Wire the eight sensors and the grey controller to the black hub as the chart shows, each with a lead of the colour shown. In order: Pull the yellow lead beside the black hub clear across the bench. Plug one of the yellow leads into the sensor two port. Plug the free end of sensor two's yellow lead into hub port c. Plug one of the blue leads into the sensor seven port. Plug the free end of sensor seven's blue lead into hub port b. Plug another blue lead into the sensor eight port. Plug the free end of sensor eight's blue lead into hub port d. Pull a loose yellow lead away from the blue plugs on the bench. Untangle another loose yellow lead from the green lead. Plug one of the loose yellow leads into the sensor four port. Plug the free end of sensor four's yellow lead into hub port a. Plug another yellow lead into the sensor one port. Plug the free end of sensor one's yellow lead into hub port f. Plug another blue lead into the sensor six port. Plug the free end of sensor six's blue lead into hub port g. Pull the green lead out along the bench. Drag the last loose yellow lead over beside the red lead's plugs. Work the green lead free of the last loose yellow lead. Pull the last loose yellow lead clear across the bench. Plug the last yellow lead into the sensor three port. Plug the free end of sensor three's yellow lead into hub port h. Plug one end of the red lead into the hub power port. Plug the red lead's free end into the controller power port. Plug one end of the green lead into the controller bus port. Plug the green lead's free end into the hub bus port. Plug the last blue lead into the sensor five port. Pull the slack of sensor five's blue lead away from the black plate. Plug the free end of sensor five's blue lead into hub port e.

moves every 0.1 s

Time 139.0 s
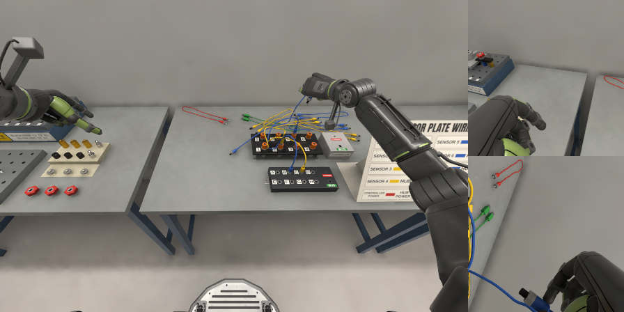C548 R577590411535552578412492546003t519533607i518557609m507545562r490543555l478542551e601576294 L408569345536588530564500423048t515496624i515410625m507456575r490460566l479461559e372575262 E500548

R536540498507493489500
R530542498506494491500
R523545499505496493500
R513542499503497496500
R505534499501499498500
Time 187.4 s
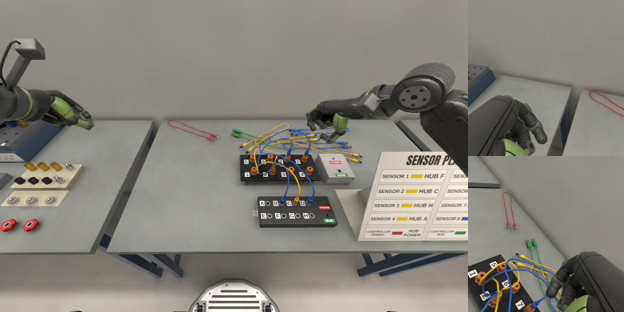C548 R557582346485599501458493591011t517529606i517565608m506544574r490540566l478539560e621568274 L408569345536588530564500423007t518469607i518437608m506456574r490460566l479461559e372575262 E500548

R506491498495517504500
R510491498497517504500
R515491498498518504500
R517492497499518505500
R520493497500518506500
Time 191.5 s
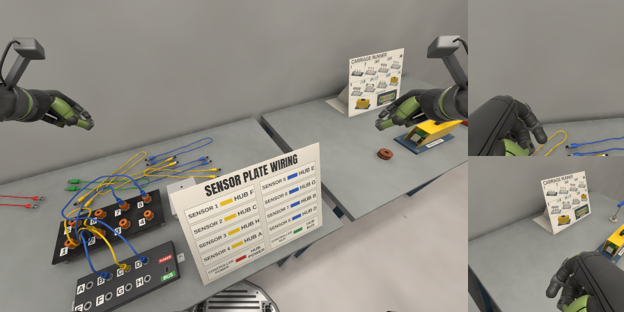C548 R589569344464588530564500577011t517529606i517565608m506544574r490540566l478539560e627556251 L408569345536588530564500423007t518469607i518437608m506456574r490460566l479461559e368575259 E500548

B522451470
B520456473
B517461477
B514467481
B512474485
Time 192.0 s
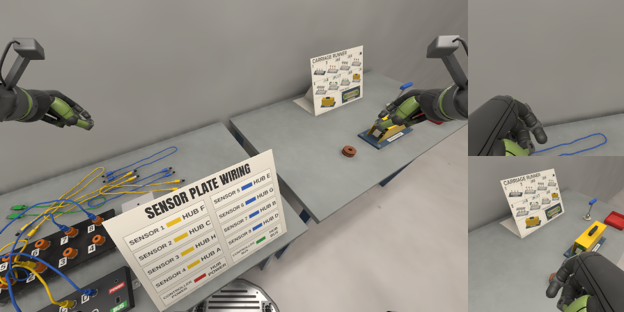C548 R589569343464588530564500577011t517529606i517565608m506544574r490540566l478539560e628556251 L407569345536588530564500423007t518469607i518437608m506456574r490460566l479461559e369575260 E500548

B509481488
B505488492
B502495497
hold
hold
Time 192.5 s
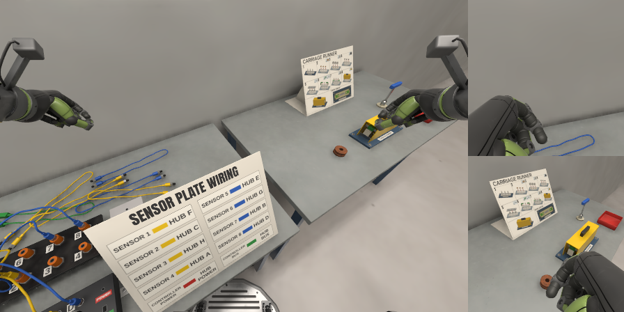C548 R589568344464588530564500577011t517529606i517565608m506544574r490540566l478539560e630557251 L407569345536588530564500423007t518469607i518437608m506456574r490460566l479461559e371575262 E500548

hold
hold
hold
hold
hold
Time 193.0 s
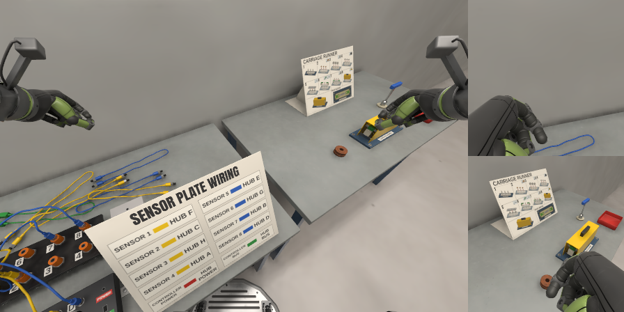C548 R589569344464588530564500577011t517529606i517565608m506544574r490540566l478539560e630557251 L408569345536588530564500423007t518469607i518437608m506456574r490460566l479461559e371575262 E500548

hold
L491508501500495500500
L483519503500490500500
L477527505499486500500
L473531506499484500500
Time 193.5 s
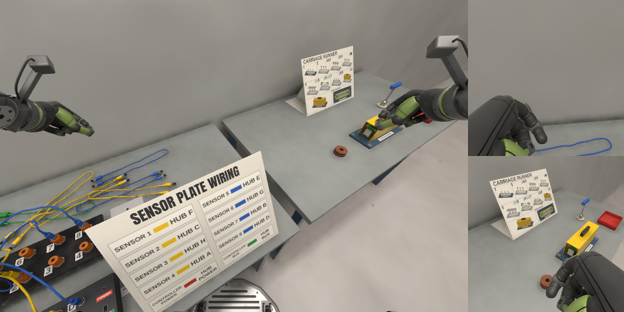C548 R589569344464588530564500577011t517529606i517565608m506544574r490540566l478539560e630557251 L400578347531588535576499435007t518469607i518437608m506456574r490460566l479461559e371577259 E500548

L471533506500483501500
L471533506499482501500
L471532506499482501500
L471532506499483501500
L471533506500483501500
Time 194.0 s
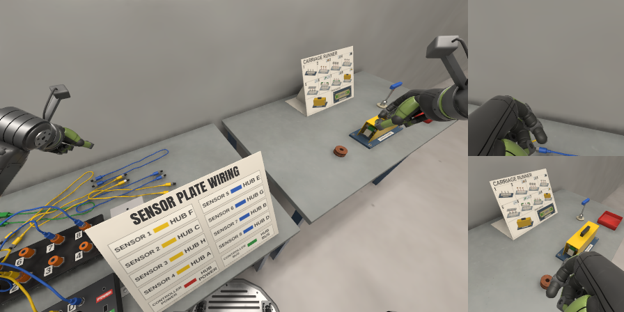C548 R589569344464588530564500577011t517529606i517565608m506544574r490540566l478539560e630557251 L383597352518589541593499462007t518469607i518437608m506456574r490460566l479461559e373583256 E500548

L472533506500482501500
L472532506499482501500
L471532507499482500500
L471532507500482500500
L472532507500483501500
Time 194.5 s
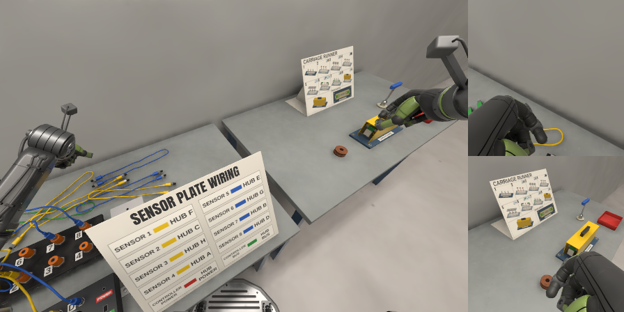C548 R589568344464588530564500577011t517529606i517565608m506544574r490540566l478539560e630557251 L367615356503590544600498495007t518469607i518437608m506456574r490460566l479461559e378591259 E500548

L472532507499483501500e512509516
L471533507499482501500
L472535507500483501500
L476536507500485501500
L485532504500491501500
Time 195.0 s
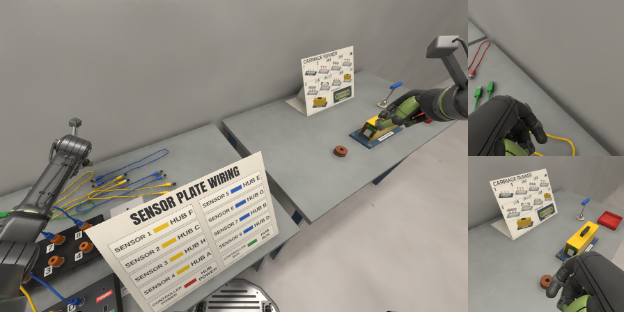C548 R589569344464588530564500577011t517529606i517565608m506544574r490540566l478539560e630557251 L352635360490591541597500525007t518469607i518437608m506456574r490460566l479461559e387597269 E500548

L495525501500496500500
L499513498
hold
L500498499
hold
hold
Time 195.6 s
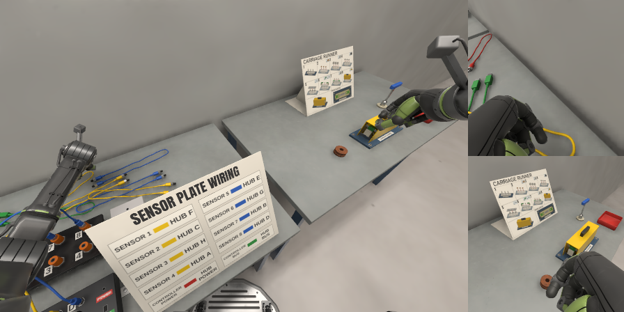C548 R589568344464588530564500577011t517529606i517565608m506544574r490540566l478539560e630557251 L351640360489591541596500527007t518469607i518437608m506456574r490460566l479461559e389599271 E500548

hold
hold
L500498500
hold
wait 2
L498507503
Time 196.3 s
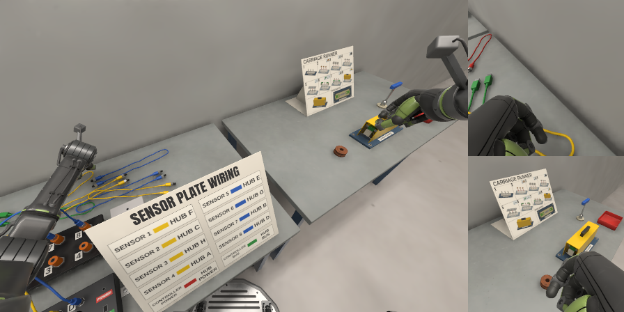C548 R589569344464588530564500577011t517529606i517565608m506544574r490540566l478539560e630557251 L351640361489591541596500527007t518469607i518437608m506456574r490460566l479461559e389599271 E500548

L497516508500500501500
L496522511
L495523512
L497517509
L499510504
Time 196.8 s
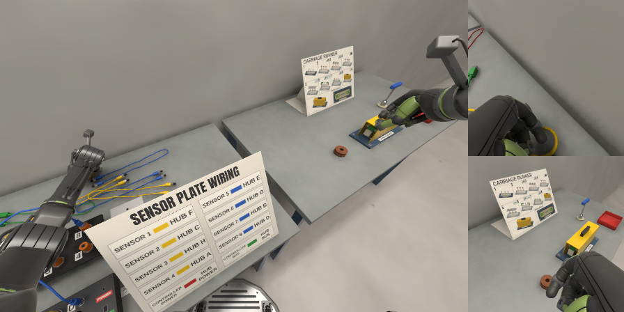C548 R589569344464588530564500577011t517529606i517565608m506544574r490540566l478539560e630557251 L349651366489591540596500526007t518469607i518437608m506456574r490460566l479461559e395599278 E500548

L499503501
hold
L500499499
hold
hold
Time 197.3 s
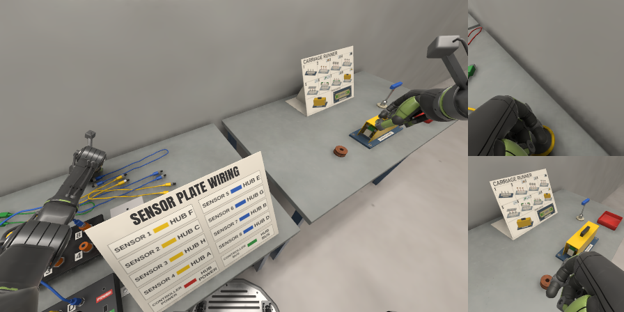C548 R589568344464588530564500577011t517529606i517565608m506544574r490540566l478539560e630556251 L349652367488591540596500527007t518469607i518437608m506456574r490460566l479461559e396599279 E500548

hold
R500499499 L500499499501500500500
L500501500
L499503500
L500504500
L500503499
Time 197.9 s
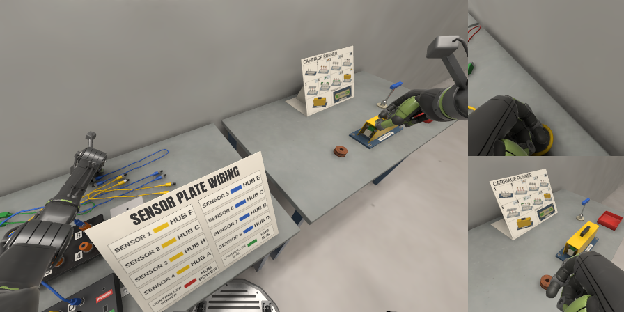C548 R589569344464588530564500577011t517529606i517565608m506544574r490540566l478539560e630557251 L349654367489590541596500527007t518469607i518437608m506456574r490460566l479461559e397599280 E500548

L500503499
L500504498
L500499499
hold
hold
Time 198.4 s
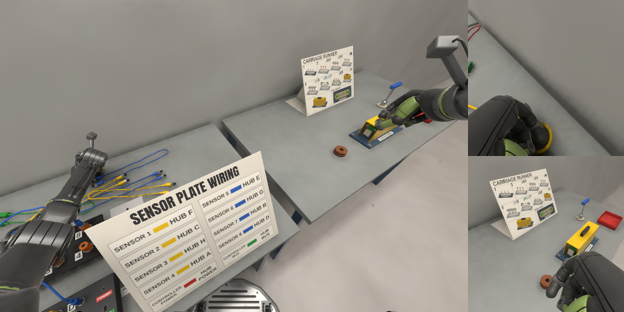C548 R589569344464588530564500577011t517529606i517565608m506544574r490540566l478539560e630557251 L349654367488590541596500526007t518469606i518437608m506456574r490460566l479461559e397599280 E500548

hold
hold
hold
Lt499496500i500505500
hold
L499500499t500496500i501505500
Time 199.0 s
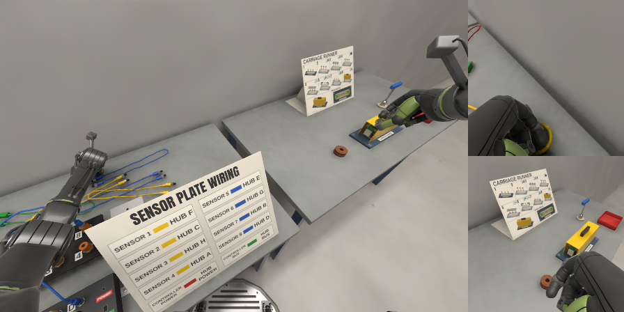C548 R589569344464588530564500577011t517529606i517565608m506544574r490540566l478539560e630557251 L349654367488590541596500527002t517466606i518440608m506456574r490460566l479461559e397599280 E500548

Li501506500
L500500499
Lt500498500i500505499
Lt499503500i500505499
L500501499i501505499
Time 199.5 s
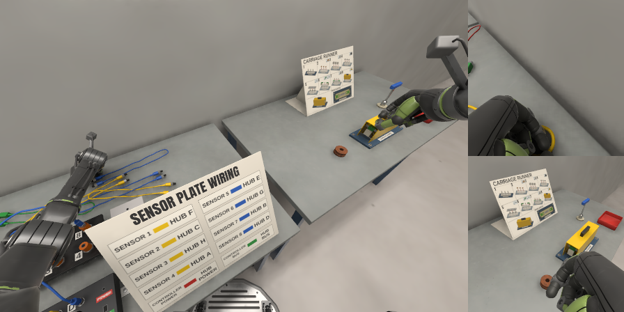C548 R589569344464588530564500577011t517529606i517565608m506544574r490540566l478539560e630557251 L349654367488590541596500527000t518463606i519447608m506457573r490460566l479461559e397599280 E500548

Lt500504500i501505499
Lt500501501i500501500
Lt500497500i500502499r500500499l500500499
Lt500494498i501504497m501500497r500500497l500500497
L500500499t500493497i501506496
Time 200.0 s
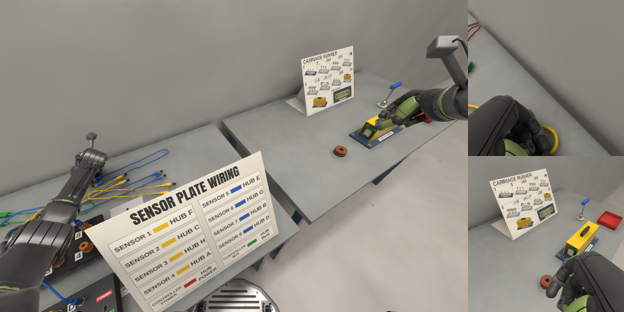C548 R589569344464588530564500577011t517529606i517565608m506544574r490540566l478539560e630557251 L349654367489590541596500526000t518464606i520450608m506456573r490460565l478461558e397599280 E500548

Lm500500497r500500497l501499497
Lm500500497r500500497
Lm500500497l501499498
Lm500500497r500500497l500500498
Lm500500497l500500498
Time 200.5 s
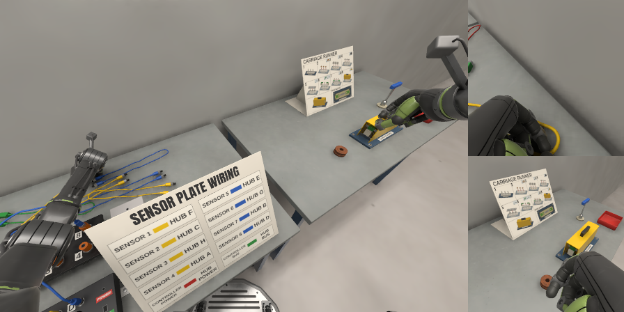C548 R589569344464588530564500577011t517529606i517565608m506544574r490540566l478539560e630557251 L349654367489590541596500527000t518464605i519450607m507456567r490460560l479460554e397599280 E500548

Lm500500497r500499497l500500498
L499499499m500500497l500499498
L499494499r500499498l500499498
L499485497500501499500m500499498r500499498
L497472494t500494498i501505497
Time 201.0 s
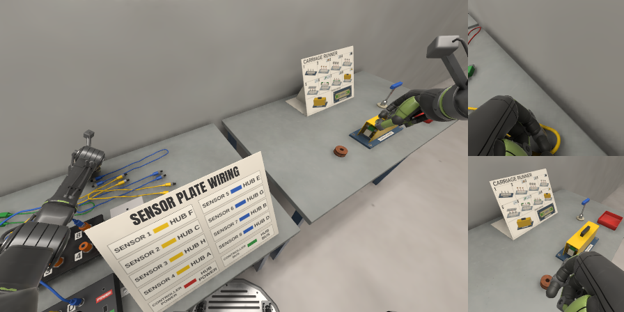C548 R589569344464588530564500577011t517529606i517565608m506544574r490540566l478539560e630557251 L348650366489591541597500526000t518464606i519450608m507456563r490459557l478459551e395599278 E500548

L495462488500500500500t500496499i501504498r500498499
L492455481t500497499i501503498m500500501r500499501l501500501
L489453476t500496498i501504497m500500502
L486454472t500495498i500505496m500500501
L486456470r500500499e474483474
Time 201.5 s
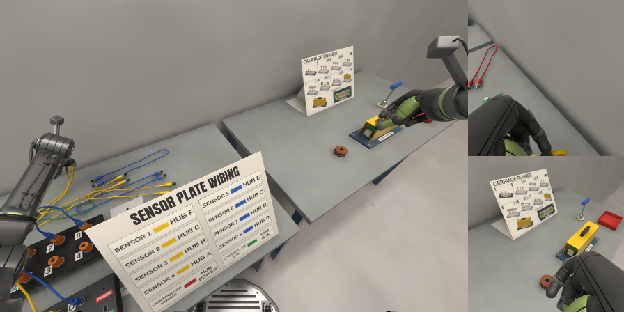C548 R589568344464588530564500577011t517529606i517565608m506544574r490540566l478539560e630556251 L343626355489590541597500526000t518463606i519450608m507455564r490458557l479459552e384595267 E500548

L485457469t501494498i502506496m500500499l500500499
L485457468t501493497i502507495r500499499
L485457468
L485456469i499507495m500500499
L486455470
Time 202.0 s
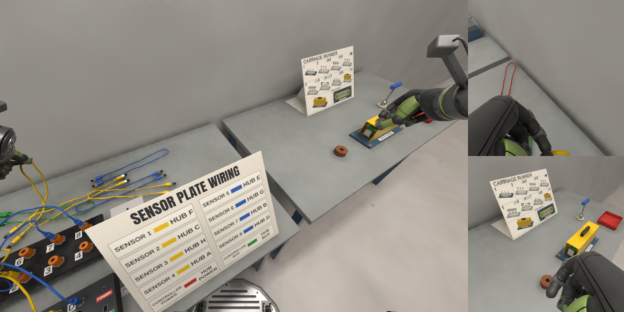C548 R589568344464588530564500577011t517529606i517565608m506544574r490540566l478539560e631557252 L335603338489590541597500526000t518463606i519450608m507455563r490457556l478459551e372584252 E500548

L488455473
L491458479e490477488
L494462485t500495497i501506496
L496466490t500497498i500505497
L498469494t500497499i500504498m500500502r500501501l500500501
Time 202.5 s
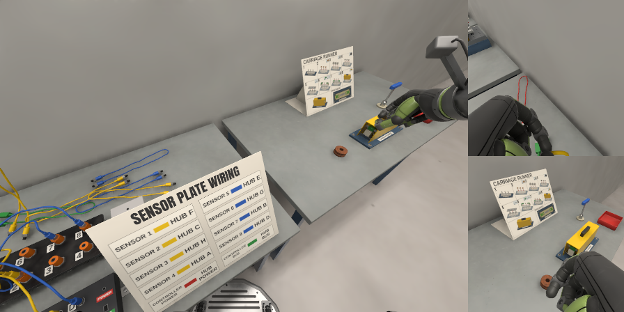C548 R589569344464588530564500577011t517529606i517565608m506544574r490540566l478539560e631557252 L331583329489590541597500526000t518463606i519450608m507455563r490457556l478459551e367573247 E500548

L499471497m500500503r500501502l500501502
L500473498i501504497
L500475499m500500502r500500502
L499476497l501500501e497483503
L496479492e497485497
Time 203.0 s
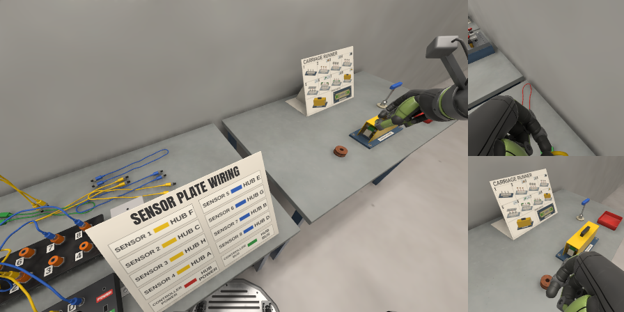C548 R589569344464588530564500577011t517529606i517565608m506544574r490540566l478539560e631557251 L330569328489591541597500526000t518463607i519450608m507455566r490458559l479459554e366564248 E500548

L493482486500500500500
L490489482
L488493479
L485494476
L483492472t500496498i501505497
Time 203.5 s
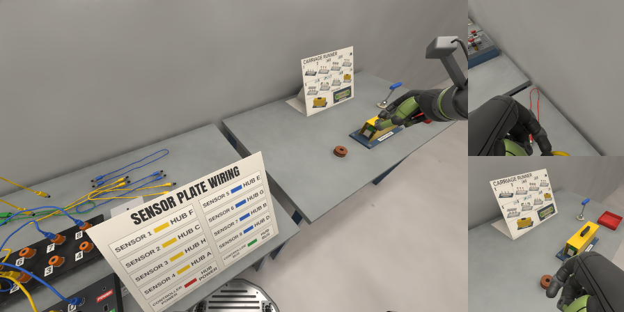C548 R589569344464588530564500577011t517529606i517565608m506544574r490540566l478539560e631557252 L323565318489591541597500526000t518463607i519450608m507455566r490458559l479459554e366567245 E500548

L481490467t500495498i501505496m500500499r500500499l500500499
L478489462i501506496m500500498r499500498
L476492459t500494497l500499498
L475496459i501507495m500500498r500499498
L475498459t501493497r500499498
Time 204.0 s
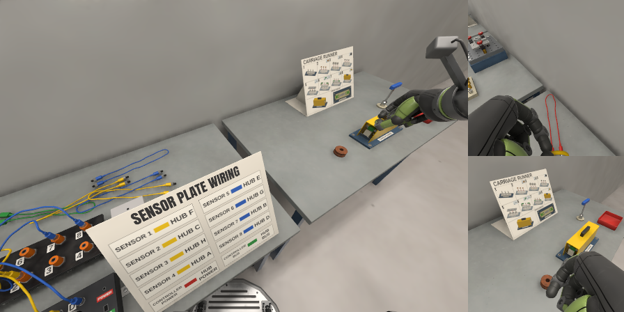C548 R589569344464588530564500577011t517529606i517565608m506544574r490540566l478539560e631557252 L310561297490590541597499526000t519463607i521450608m507455564r490457557l478459552e368575243 E500548

L475498459
L475498459l500500499
L474498458t499493496
L475498458e498497492
L476498461m500499499
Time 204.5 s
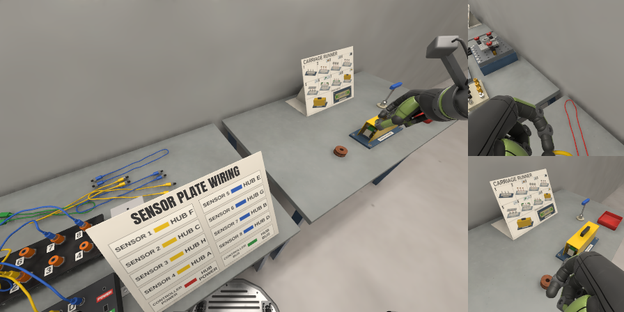C548 R589568344464588530564500577011t517529606i517565608m506544574r490540566l478539560e631557252 L295561274490590541597499526000t519463607i523450608m507455563r490457556l478458551e368576240 E500548

L481498469
L486498476
L488498480499501501500
L489497481
L491498484500500500500
